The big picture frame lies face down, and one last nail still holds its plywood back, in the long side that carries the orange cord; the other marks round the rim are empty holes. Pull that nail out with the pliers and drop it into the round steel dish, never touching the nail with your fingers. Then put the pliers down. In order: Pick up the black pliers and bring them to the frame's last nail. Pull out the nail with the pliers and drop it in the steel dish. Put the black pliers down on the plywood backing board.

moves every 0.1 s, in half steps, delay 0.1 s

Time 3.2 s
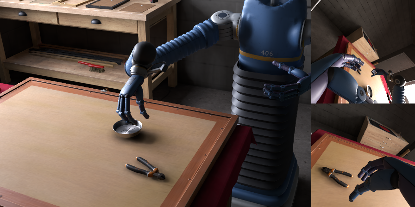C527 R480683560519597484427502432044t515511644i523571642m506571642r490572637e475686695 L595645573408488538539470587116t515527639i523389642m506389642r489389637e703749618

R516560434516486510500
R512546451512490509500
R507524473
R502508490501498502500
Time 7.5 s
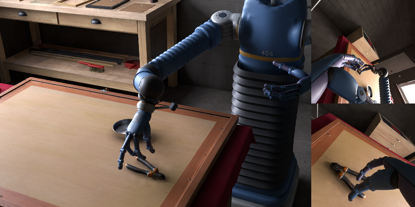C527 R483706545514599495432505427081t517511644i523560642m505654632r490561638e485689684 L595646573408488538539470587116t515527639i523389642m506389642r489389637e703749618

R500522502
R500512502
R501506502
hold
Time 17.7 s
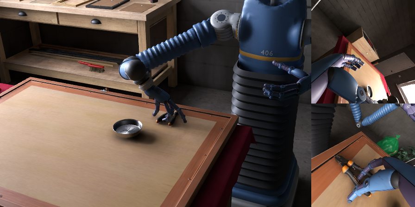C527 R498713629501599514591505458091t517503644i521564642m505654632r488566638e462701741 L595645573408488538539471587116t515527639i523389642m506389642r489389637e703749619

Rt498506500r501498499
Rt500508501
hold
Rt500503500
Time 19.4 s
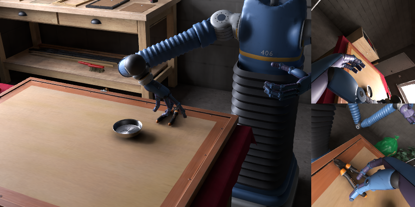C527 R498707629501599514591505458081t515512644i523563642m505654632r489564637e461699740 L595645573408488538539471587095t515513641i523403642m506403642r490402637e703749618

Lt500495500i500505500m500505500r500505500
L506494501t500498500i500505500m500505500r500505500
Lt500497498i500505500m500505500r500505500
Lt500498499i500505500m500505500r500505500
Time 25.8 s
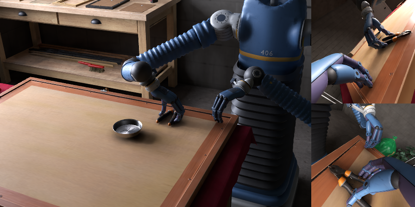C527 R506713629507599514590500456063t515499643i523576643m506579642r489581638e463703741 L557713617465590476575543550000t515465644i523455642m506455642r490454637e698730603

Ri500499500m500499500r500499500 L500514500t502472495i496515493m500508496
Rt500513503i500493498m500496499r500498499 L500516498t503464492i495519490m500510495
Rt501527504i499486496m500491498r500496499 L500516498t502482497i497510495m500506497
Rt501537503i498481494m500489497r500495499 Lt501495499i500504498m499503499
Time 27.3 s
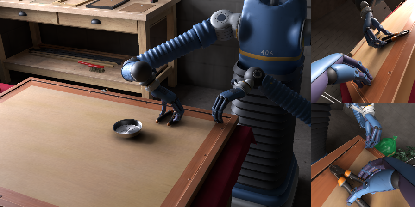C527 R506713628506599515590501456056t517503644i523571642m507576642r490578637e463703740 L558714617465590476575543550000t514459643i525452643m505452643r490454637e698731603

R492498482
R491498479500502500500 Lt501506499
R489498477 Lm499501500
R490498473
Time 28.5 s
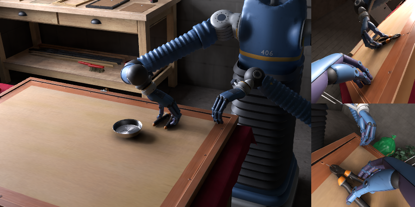C527 R503713621507598516590500456055t518504644i523572642m506576642r490577637e465704733 L558714617465590476575543550000t515457642i525451643m504452644r490454637e698731603

hold
Lm500502500
R502498500
hold
Rt502535502m500489497r500495499
hold
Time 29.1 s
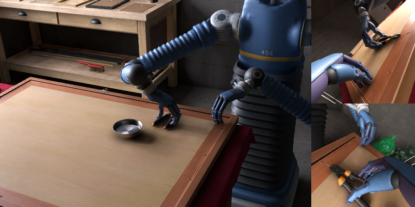C527 R503713621507598516590500455055t518504644i523572642m506576642r490577637e465704733 L558714617465590476575543550000t515457642i525451643m505452644r490454637e698731603

L500512500t500508499
hold
hold
hold
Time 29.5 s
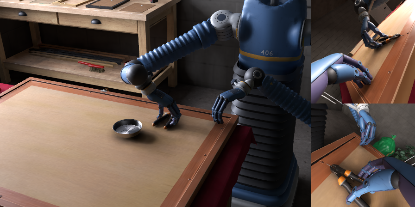C527 R503713621507598516590500455055t519504644i523572642m506576642r489577637e465704733 L558714617465590476575543550000t515457642i525451643m505451644r490454637e698731603

hold
hold
hold
hold
hold
Lm500501499
hold
Lt500509499
hold
Li499502500
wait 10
R504492501 L500500498t500515501i501497501m499496502r499494502
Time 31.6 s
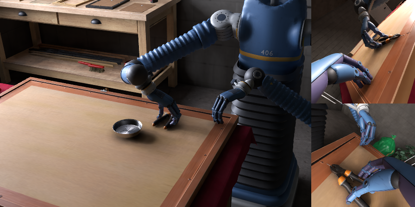C527 R503713621507598516590500455055t519504644i523572642m506576642r489577637e465704733 L558714617465590476575543550000t515457642i525451644m504451644r490454637e698731603

R502484500t502535502 L503486495t499539502i503475504m499472505r499472505
R493470496500504498500 L508464494t498563498i504450502m499448503r499447503e498478485
R481452493502510499500 L516448494t498560496i499446498m501448498r501446498e499468479
R464436487503516497500 L521446489t502545492r501466496
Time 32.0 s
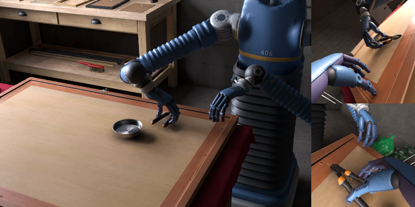C527 R501710621509598516589500454055t520504645i523572642m506576642r489577637e464703733 L558709616465591476575542550069t514498645i529415648m503413649r489415643e698729601

R447428481503522497500 L525444483t502523492i495483495m502484495r501485496
R430434475503528495500e491464485 L529446482t500510496r500493498
R418450472506532493500 L531448481t499502499
R411464470506536491500 L534454478t499498501
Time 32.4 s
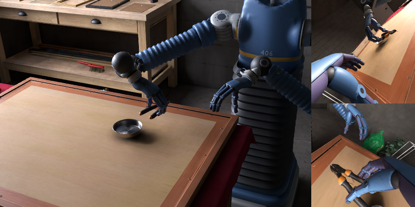C527 R489697616515597517579498439055t520504645i523572642m506576642r489577637e463696730 L563699612465591476575543550116t516530637i524389643m505388643r490390638e699723597

R409470469506536493500 L537456474t500498501
R411474470506536493500 L539460475t500498501i500501500
R413482470506536493500 L542462473t500498501m501501499e539472491
R415490471506536493500 L544466472e545472493
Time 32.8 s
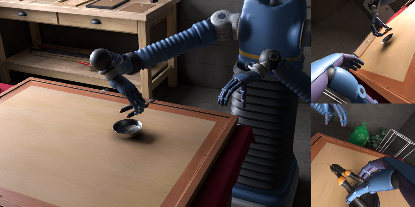C527 R467691609527595516557497418055t520504645i523572642m506576642r489577637e462690727 L572689606465591476575542550116t515528638i523389642m506388643r490389637e708715594

R415496471505536495500 L545468470
R415508471505536495500 L546472470
R413516470506536493500 L547474468
R413528470506536493500 L547478468
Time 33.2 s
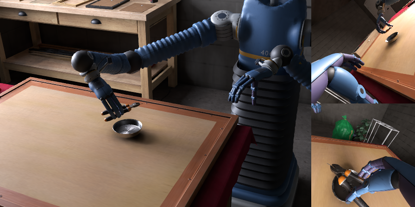C527 R451692603535593513537499407055t520504645i523572642m506576642r489577637e462687724 L580684600465591476575543550116t515527639i523389642m506389642r490389637e716711593

R416532471505534495500 L547482468
R433530477505528497500 L542486473
R454524487502520499500e505492479 L530490480
R477512494500510500500e503494486 L516494492
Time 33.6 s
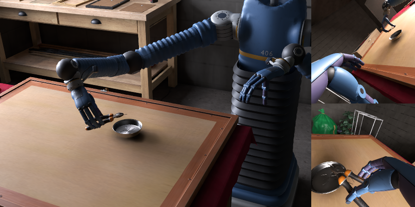C527 R435699597542590508515501401055t520504645i523572642m506576642r489577637e463686719 L588681594465591476575542550116t515527639i523389642m506389642r490389637e727708594

hold
hold
hold
hold
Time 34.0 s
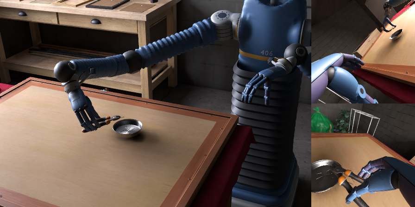C527 R433700596542590506513501401055t520504645i523572642m506576642r489577637e463685719 L589681593465591476575542550116t515527639i523389642m506389642r490389637e729708595

R502496500t500534501r500496500
hold
L504498501
R504494501
hold
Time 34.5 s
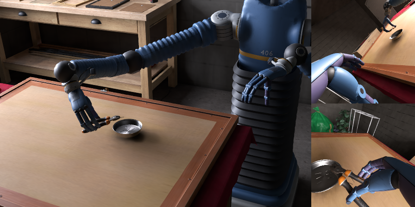C527 R433701596542590506513501401055t519504644i523572642m506576642r489577638e463685718 L590681593465591476575542550116t515527639i523389642m506389642r490389637e729708595

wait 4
R503502505
R502512509
R500524508500498502500
R500530508499498504500
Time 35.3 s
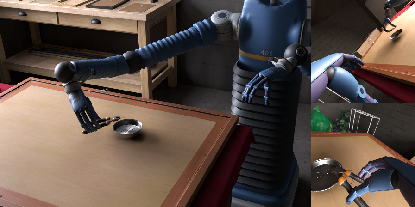C527 R433702597542591506513501401055t519504644i523572642m506576642r489577638e463686719 L590681593465591476575542550116t515527639i523389642m506389642r490389637e729708595

R503528505
R503520503
R504510501
R501502502
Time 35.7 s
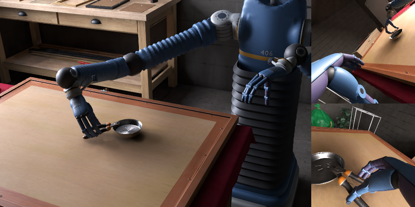C527 R433709598540591506514501401055t519504644i523572642m506576642r489577638e464689721 L590681593465591476575542550116t515527639i523389642m506389642r490389637e729708595

hold
Rt501535502m499489497r500495499
hold
hold
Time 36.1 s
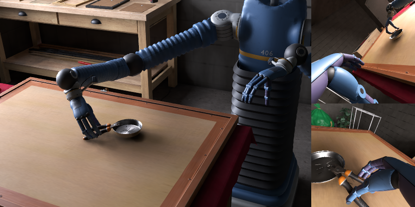C527 R433710598540591506514501401055t519504644i523572642m506576642r488577637e464690721 L590681593465591476575542550116t515527639i523389642m506389642r490389637e729708595

Rt501528502i499484496m500491498r501496499
Rt500510502i500494499m500497500r500498500
Rt500499500i500501500m501500500r500501500
Rm500501500
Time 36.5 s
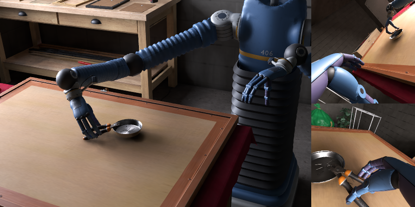C527 R433710598541591506514501401057t519503644i524572642m506577643r488577638e464690721 L590681593465591476575542550116t515527639i523389642m506389642r490389637e729708595

Rr500501500
R504496501t500501500i500501500m500501500r500501500
Rt500499500i500502500m500503500r500503500
Rt499494499i500508500m500508500r500508500
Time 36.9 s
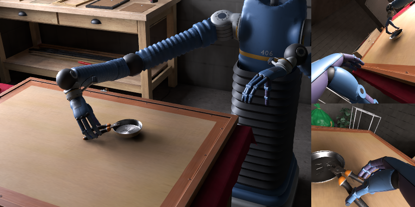C527 R433710598540591506514501401061t519501644i523574642m506578643r488579638e464690721 L590681593465591476575542550116t515527639i523389642m506389642r490389637e729708595

Rt497489498i499515500m500510500r501510500
Ri500512500
Rt497496499
Rt499501500
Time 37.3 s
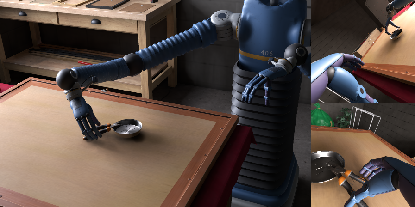C527 R433710598540591506514501401083t516491642i523588642m506589643r489589638e464690721 L590681593465591476575542550116t515527639i523389642m506389642r490389637e729708595

Rt499503500
Rt500503500
R502496500
hold
hold
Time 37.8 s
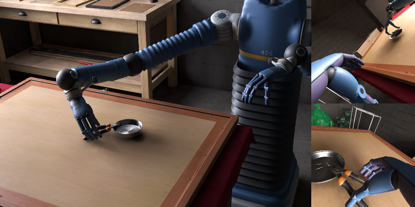C527 R433710598540591506514501401080t515494642i523589642m506589643r489589638e464690721 L590681593465591476575542550116t515527639i523389642m506389642r490389637e729708595

hold
R502488500
R500480500
R495474505500502500500
R487474511502504500500
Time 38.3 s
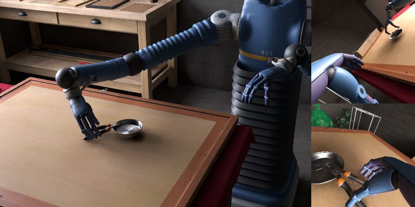C527 R433708598541591506513501401080t516494642i523589642m506589643r489589638e464689721 L590681593465591476575542550116t515527639i523389642m506389642r490389637e729708595

R484484523504508501500
R485494529505510503500
R487498528503508503500 L501498502
R493496521504506501500
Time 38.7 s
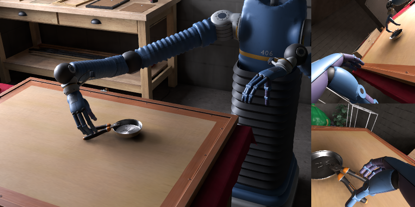C527 R429706602540592507508504400080t516494642i523589642m506589643r489589638e462688724 L590681593465591476575542550116t515527639i523389642m506389642r490389637e729708595

R497496512
hold
R504496501
L504496501
hold
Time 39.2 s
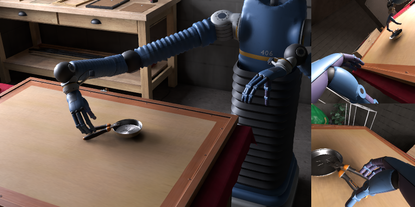C527 R428706604540591507506505400080t516494642i523589642m506589643r489589638e461688727 L589681593465591476575542550116t515527639i523389642m506389642r490389637e729708595

Rt502505501i500493500m500508500r500493500
Rt502518502i502489500m500515500r499489501
Ri502490501m499515500r499490501
Ri501491501m499516499r500490501
Rt500503500i499491500m499516498r501490500
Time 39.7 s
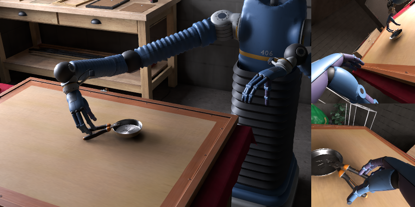C527 R428706604540591507506505400067t517509644i525579643m506602643r488580638e461688727 L590681593465591476575542550116t515527639i523389642m506389642r490389637e729708595

Ri499490500m500516498r501489500
Ri499490500m500516497r500489499
Ri499490499m500515496r500490499
Ri499492499m500512497
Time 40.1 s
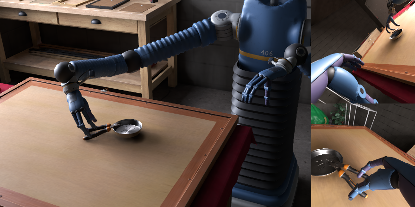C527 R428706604540591507506505400067t518513644i524566643m505624640r489565638e461688727 L590681593465591476575542550116t515527639i523389642m506389642r490389637e729708595

Rm500509498
Rm500506499
Rm500506499
Rm500505499
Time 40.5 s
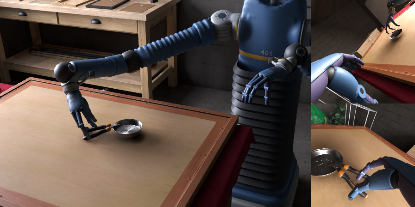C527 R428706604540591507506505400070t518513644i523560642m505636637r489560637e461688727 L590681593465591476575542550116t515527639i523389642m506389642r490389637e729708595

Rm500505499
Rm500505499
Rm500505499
Rm500505499
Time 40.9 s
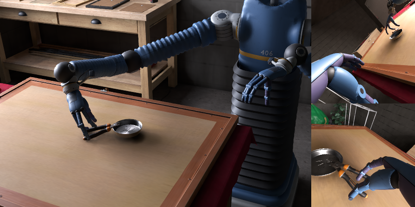C527 R428706604540591507506505400074t518513644i523560642m505643636r489560637e461688727 L590681593465591476575542550116t515527639i523389642m506389642r490389637e729708595

Rm500505499
Rm500505498
Rm500505498
Rm500505498
hold
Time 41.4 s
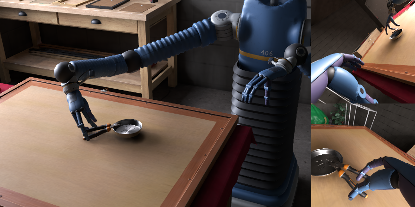C527 R428706604540591507506505400079t518513644i523560642m505654632r489560637e461688727 L590681593465591476575542550116t515527639i523389642m506389642r490389637e729708595

hold
R504498499
R506504499
R508512502
R508514502e501506502
R508512502
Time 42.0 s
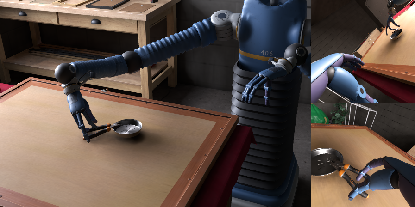C527 R428708604540591507506505400079t518513644i523560642m505654632r489560637e462689727 L590681593465591476575542550116t515527639i523389642m506389642r490389637e729708595

R506508501
R506504501498500500500 L502496500
R504502501
hold
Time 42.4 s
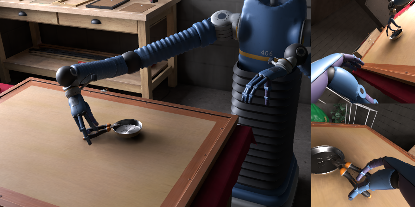C527 R429711604540591507506505400079t518513644i523560642m505654632r489560637e461690728 L590681593465591476575542550116t515527639i523389642m506389642r490389637e729708595

hold
hold
Rt497506500i500496500r500496500
Rt497523500i499486495r500493500
Rt499529500i498486494r500493500
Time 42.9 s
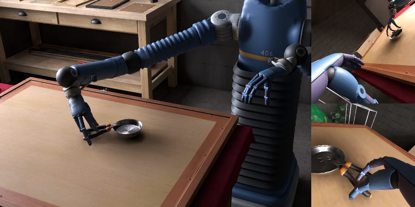C527 R429712604540591507506505400075t516516644i523557642m505654632r489558638e461690728 L590681593465591476575542550116t515527639i523389642m506389642r490389637e729708595

Rt502527499i498486494
Rt503530497i497487494
Rt502531496r500497499
Rt502533496r501495498
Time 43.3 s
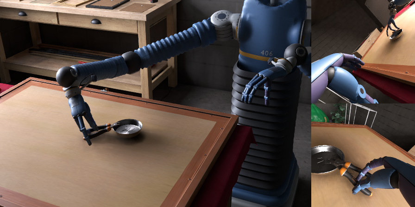C527 R429711604540591506506504400061t515529645i523555641m505654632r489555638e461690729 L589681593465591476575542550116t515527639i523389642m506389642r490389637e729708595

Rt503534495r501492497
Rt504535494r501489495
Rt503531494i498484493r501487494
hold
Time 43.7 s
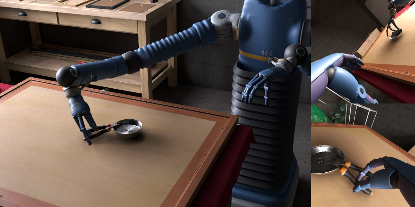C527 R429711604540591506506505400058t514533647i523557642m505654632r490556639e461690729 L590681593465591476575542550116t515527639i523389642m506389642r490389637e729708595

hold
hold
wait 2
R503480503
R500460502501500504500
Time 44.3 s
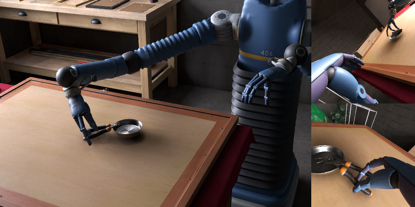C527 R429711604540591507506505400059t514531646i524557641m505654632r490555638e461690728 L590681593465591476575542550116t515527639i523389642m506389642r490389637e729708595

R487442501500502508500
R475436500499504512500
R454462501500504518500
R442498500500504525500
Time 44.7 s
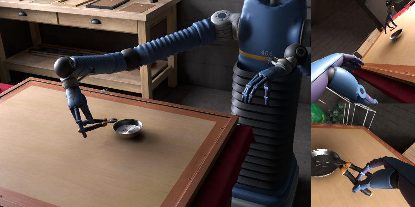C527 R425701604534594506504505400059t515531646i524557642m505654632r490554637e460685727 L590681593465591476575542550116t515527639i523389642m506389642r490389637e729708595

R451528500499506531500
R467536500499506531500
R485536502499504522500
R496532501499502512500
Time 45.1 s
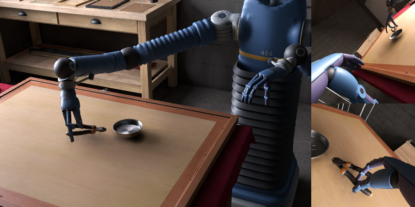C527 R414708604515599505499506400059t515532646i524557642m505654632r490554637e460684728 L589681593465591476575542550116t515527639i523389642m506389642r490389637e729708595

R502522500e503508503
R504508501
R504498501
hold
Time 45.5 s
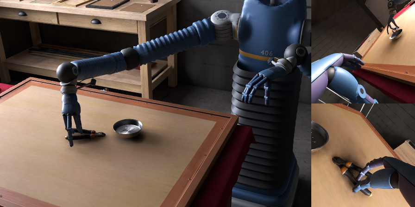C527 R413713604511599505498505400059t515531646i524557642m505654632r490554637e460685731 L590681593465591476575542550116t515527639i523389642m506389642r490389637e729708595

hold
hold
R501496502t502512499i499497498r500506500
Rt502480500i499507499r501507499
Rt504479500i499507499r501507498
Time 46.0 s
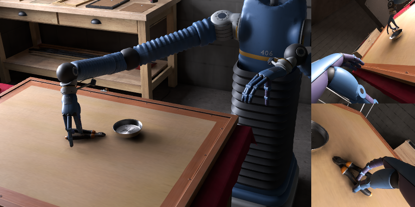C527 R413713604512599505498505400059t515532646i524558642m505654632r490555638e460686731 L589681593465591476575542550116t515527639i523389642m506389642r490389637e729708595

Rt505476500i499507499r501508499
R504496501t499490499i500503501r499505501
Rt496499499i500499502r499502501
Rt495503498r499499501
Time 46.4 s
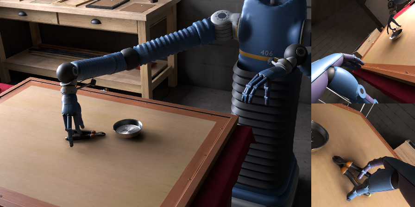C527 R414713604512599505498505400086t520509646i523566641m505654632r491565636e460686731 L590681593465591476575542550116t515527639i523389642m506389642r490389637e729708595

hold
Ri500499500
hold
Rr499500500
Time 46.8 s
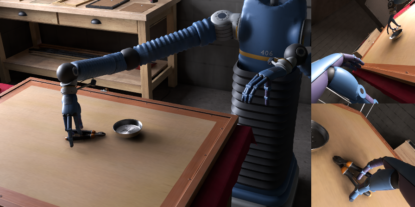C527 R414713604512599505498505400082t515512644i523563642m505654632r490564637e460686731 L590681593465591476575542550116t515527639i523389642m506389642r490389637e729708595

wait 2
R502480500t500490498i500515500m500473511r500515500
R502464500t500486498i500521500m501440511r501515501
R502446500t500484498i500522500r500520500
R503436503t500487498i500516500m501470501r500515500
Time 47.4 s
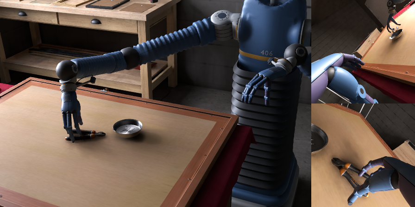C527 R413708604512599505498505400078t515499643i523583643m506601644r490580638e459684730 L589681593465591476575542550116t515527639i523389642m506389642r490389637e729708595

R501428502499500504500t500489501i500512500m500494498r500516499
R500428500500500510500t500489500i500511500m500503499r500514500
R498428500499500514500t500489499i500511499m500507498r500513500
R496430501499500514500t500488497i500511500m500510500r500512500
